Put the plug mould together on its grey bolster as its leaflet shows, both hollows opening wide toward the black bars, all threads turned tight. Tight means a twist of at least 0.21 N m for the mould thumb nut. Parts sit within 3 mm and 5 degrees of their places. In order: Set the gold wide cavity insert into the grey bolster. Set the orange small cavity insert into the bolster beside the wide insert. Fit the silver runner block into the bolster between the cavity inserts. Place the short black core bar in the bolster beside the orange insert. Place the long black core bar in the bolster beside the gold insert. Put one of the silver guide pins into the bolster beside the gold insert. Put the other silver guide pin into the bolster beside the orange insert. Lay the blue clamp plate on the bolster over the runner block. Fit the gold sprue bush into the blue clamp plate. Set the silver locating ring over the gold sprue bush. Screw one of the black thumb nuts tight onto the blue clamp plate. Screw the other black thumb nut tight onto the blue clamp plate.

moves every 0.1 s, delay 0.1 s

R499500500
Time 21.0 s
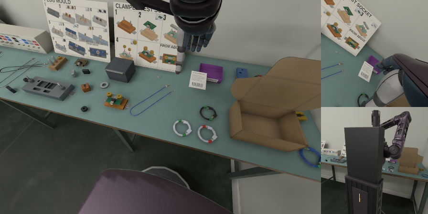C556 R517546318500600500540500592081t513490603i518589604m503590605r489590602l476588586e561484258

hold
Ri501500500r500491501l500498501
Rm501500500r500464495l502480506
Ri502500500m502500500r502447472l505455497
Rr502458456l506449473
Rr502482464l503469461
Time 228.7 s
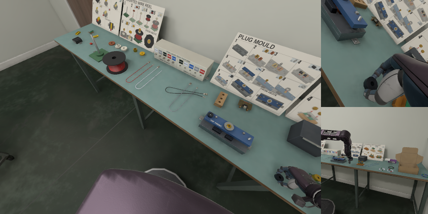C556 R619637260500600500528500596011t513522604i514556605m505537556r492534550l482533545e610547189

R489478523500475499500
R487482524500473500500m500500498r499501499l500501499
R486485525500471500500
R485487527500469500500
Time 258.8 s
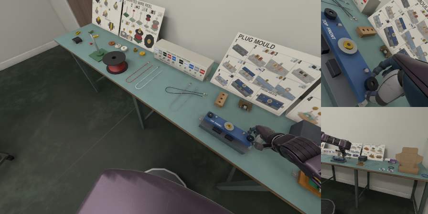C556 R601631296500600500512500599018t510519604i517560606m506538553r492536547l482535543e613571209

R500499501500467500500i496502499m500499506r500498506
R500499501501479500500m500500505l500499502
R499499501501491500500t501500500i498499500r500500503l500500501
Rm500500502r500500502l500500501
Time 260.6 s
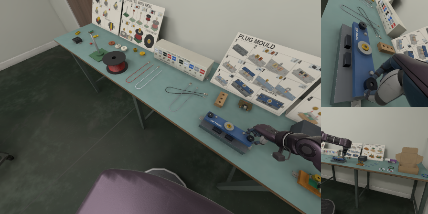C556 R601631296500600500474500597012t513522604i514556605m506536560r492534553l483533548e614569210

Rt501514497i500486496r500500498
Rt501512497i500488497m500500497r500500498l500500498
R499500500499509500500t500509498i500491498r500500498l500500498
R499500500499526500500m500500497r500500498l500500498e497507494
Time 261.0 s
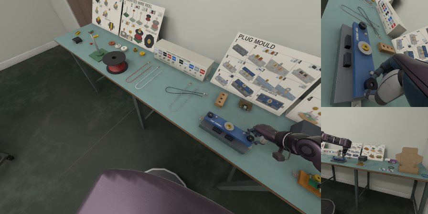C556 R601631296500600500475500597012t513521604i514557605m506536556r492534551l483533546e614569210

R499500500500531499500t501509498r500500498
R500499500501520499500m500501498l500501499
R500499500t503510498i501489497r499501498
Rt503511498i501488497l500501499
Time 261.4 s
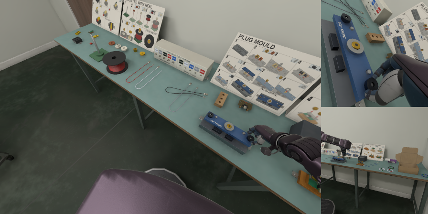C556 R601631296500600500507500600012t511522604i513556605m506537553r492534549l482533544e613572209

Rt503512497i502487496m500501499
R499500500500502500500t504516496i503484495r500501499l500501499
R499500500499517500500t504518495i503482494
R499500499500532500500i502482494r500501500
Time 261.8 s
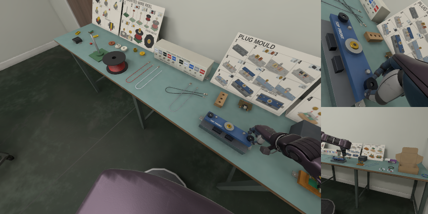C556 R601631296500600500516500599011t511523604i514556605m506538552r492535547l482535543e612573209

R499499500501528500500t504519494i502480493r500501500
Rt507520493i502478492
Rt510521493i503479492
hold
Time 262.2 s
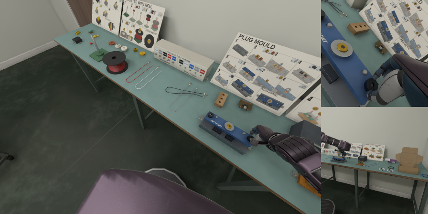C556 R601631296500600501539499592011t508523604i513555605m506538552r492536547l482535543e611577210

hold
R499500500500510500500
R498500500500517500500
R498499500500514500500t511521493
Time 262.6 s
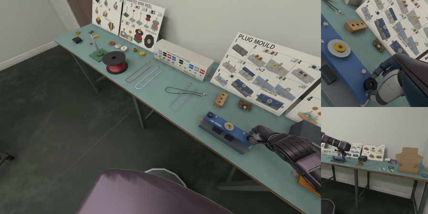C556 R601631296500600501549499587010t508524604i516555605m506538552r492536547l482535543e610579211

hold
Rt514521493
hold
hold
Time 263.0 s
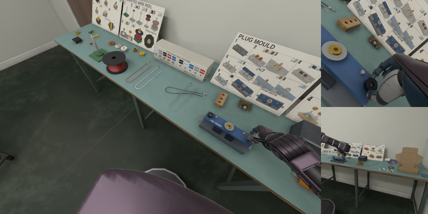C556 R601631296500600501553499585010t508524604i516555605m506538552r492536547l482535543e610580211

Rt508511498i500488497
Rt499500500i500499500
Rt500498500i500502500
R499499499t500496500i500504500
Rt502492500i499507500m500499502r500500501l500500501
Rt504493500i498508500m500499505r500499504l500499504
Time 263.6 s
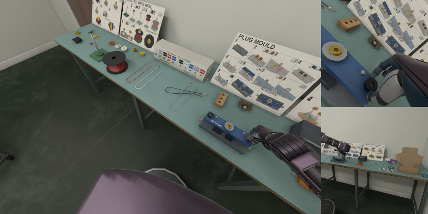C556 R601631296500600501554499584016t507520604i516559606m506538552r492536547l482535543e610580211

Rt504496501i497504500r500499503
Rt504499501i498500500m500500505r500499505l500499502
R499496501t502489500i498510500m500500505r500499504l501499503
R499490501t501485500i499514500m499500504r500499504
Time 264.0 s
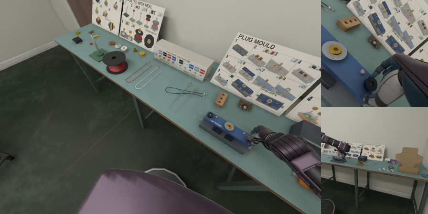C556 R601631296500600500554499584024t511514605i513564606m506537558r492534552l482533546e610580212

R497480498m499500503r500500502
R494470493t501494500r500500501l500500501
R489463487m500500501l500500501
R484462481l500500501
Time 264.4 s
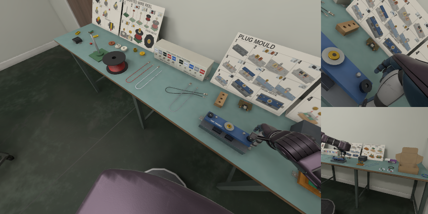C556 R600621294500600501554499584045t512500605i512578606m505537562r492534555l482533549e612574210

R483468479499500500500
R486478483
R491488490
R496495496
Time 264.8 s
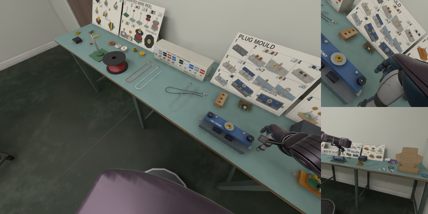C556 R594610287501600500554499584045t513500605i512578606m505537562r492534555l482533550e614567207

hold
hold
hold
hold
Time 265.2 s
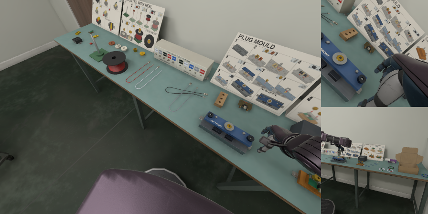C556 R593609286500600500554500584045t513500605i512578606m505537562r492534555l482533550e614567206

hold
hold
hold
hold
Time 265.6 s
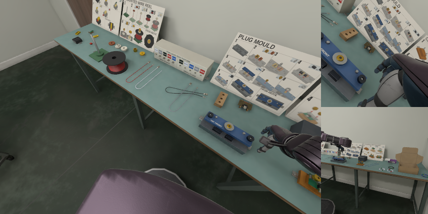C556 R593609286500600500554500584045t513500605i512578606m505537562r492534555l482533550e614567206

hold
hold
hold
hold
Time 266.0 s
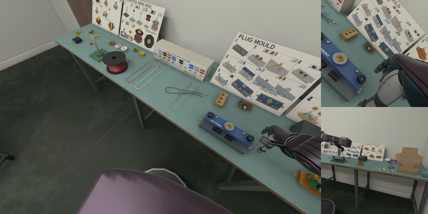C556 R593609286500600500554500584045t513500605i512578606m505537562r492534555l482533550e614567206

done
